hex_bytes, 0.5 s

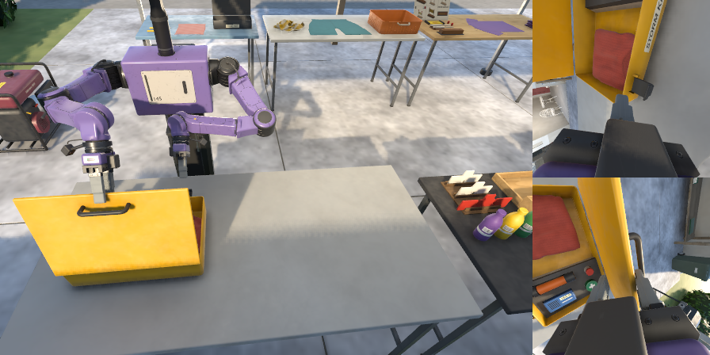R -431 620 545, 6 82 -57, 8 -57 -82, 48. L -309 826 847, 7 74 -67, -8 67 74, 0. Base. Camera 999, 2 70 71, 100 -3 0

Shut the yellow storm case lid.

8008008008008008007E3800800800800800800FFC77D800800
